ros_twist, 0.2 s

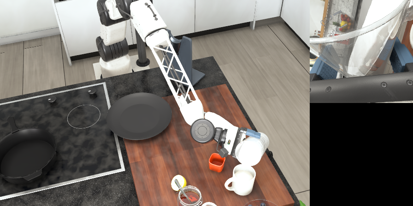R 1083 380 192, 56 82 -11, 36 -36 -86, 83. Camera 1868 -101 1283, -71 12 -69, 23 97 -7

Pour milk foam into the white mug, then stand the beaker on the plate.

twist: {linear: {x: -0.001, y: 0.001, z: 0.004}, angular: {x: -0.25, y: -0.25, z: 0.00}}
gripper: {position: 0.064}
